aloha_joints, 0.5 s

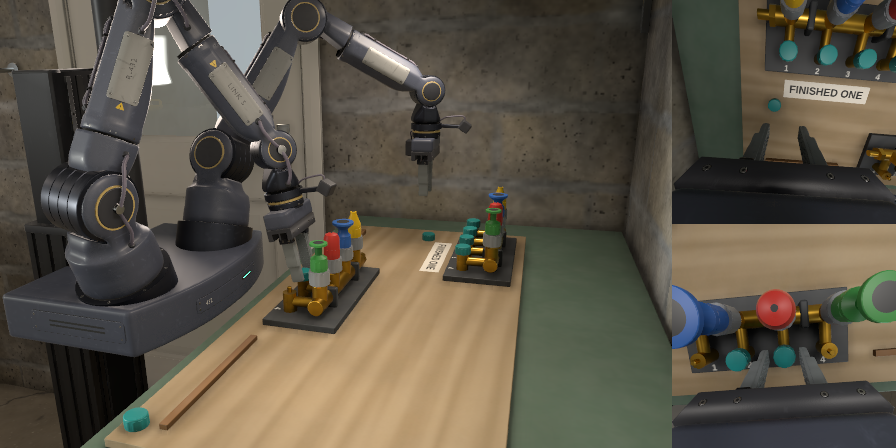R joints -75 43 -34 124 1 25 44, 316 20 74, 20 1 -98, 1 -100 0, 42. L joints 1 28 -31 86 -4 60 -26, 461 430 144, 0 0 -100, 1 -100 0, 40. Torso joints 511. Base. Camera 715 -909 447, -32 91 -27, 94 33 -3
[0.020, 0.482, -0.548, 1.497, -0.073, 1.055, -0.454, 0.37, -1.310, 0.755, -0.592, 2.160, 0.023, 0.433, 0.765, 0.39, 0.511, 0.000, 0.000, 0.000]

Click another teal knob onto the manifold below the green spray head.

[0.020, 0.482, -0.548, 1.498, -0.073, 1.054, -0.453, 0.37, -1.339, 0.692, -0.628, 2.162, 0.000, 0.497, 0.764, 0.42, 0.511, 0.000, 0.000, 0.000]
